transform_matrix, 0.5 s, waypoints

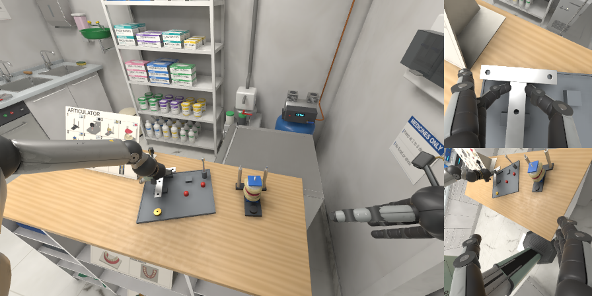R 393 -185 364, 20 64 -74, 42 -74 -52, 126, tips 0 -75 145, 23 74 147, 0 74 147, -23 74 147. L 654 439 59, 54 22 -81, 38 -92 0, 21, tips 0 20 144, 23 -84 143, 0 -19 146, -23 -83 143. Base. Camera 139 21 695, 76 19 -62, 24 -97 0
right matrix: 0.885 0.422 0.198 0.393 0.210 -0.740 0.639 -0.185 0.416 -0.523 -0.743 0.364; gripper: 0.126; thumb: 0.000 -0.075 0.145; index: 0.023 0.074 0.147; middle: 0.000 0.074 0.147; ring: -0.023 0.074 0.147
left matrix: 0.751 0.384 0.538 0.654 0.314 -0.923 0.222 0.439 0.581 0.002 -0.814 0.059; gripper: 0.021; thumb: 0.000 0.020 0.144; index: 0.023 -0.084 0.143; middle: 0.000 -0.019 0.146; ring: -0.023 -0.083 0.143
base: 0.000 0.000 0.000

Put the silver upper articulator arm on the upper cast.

right matrix: 0.884 0.422 0.199 0.393 0.210 -0.740 0.639 -0.185 0.417 -0.523 -0.743 0.365
left matrix: 0.755 0.370 0.541 0.653 0.302 -0.929 0.214 0.438 0.582 0.002 -0.813 0.084; gripper: 0.007; thumb: 0.000 -0.003 0.134; index: 0.023 -0.089 0.140; middle: 0.000 0.016 0.128; ring: -0.023 -0.078 0.145
